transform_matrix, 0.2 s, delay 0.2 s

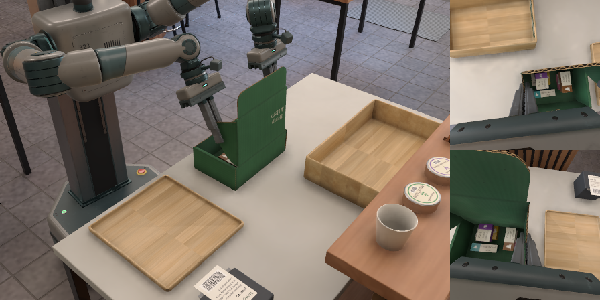R 705 25 154, 48 6 -88, 10 -99 -1, 4. L 691 251 178, 23 4 -97, 17 -99 0, 3. Base. Camera 1516 -673 927, -60 53 -61, 66 75 -1
right matrix: 0.873 0.102 0.477 0.705 0.085 -0.995 0.057 0.025 0.480 -0.010 -0.877 0.154; gripper: 0.004
left matrix: 0.957 0.168 0.235 0.691 0.164 -0.986 0.037 0.251 0.238 0.003 -0.971 0.178; gripper: 0.003
base: 0.000 0.000 0.000

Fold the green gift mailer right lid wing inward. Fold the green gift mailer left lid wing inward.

right matrix: 0.683 0.052 0.729 0.684 0.014 -0.998 0.058 0.028 0.731 -0.030 -0.682 0.130; gripper: 0.000
left matrix: 0.824 0.218 0.523 0.662 0.198 -0.976 0.095 0.243 0.531 0.026 -0.847 0.158; gripper: 0.000
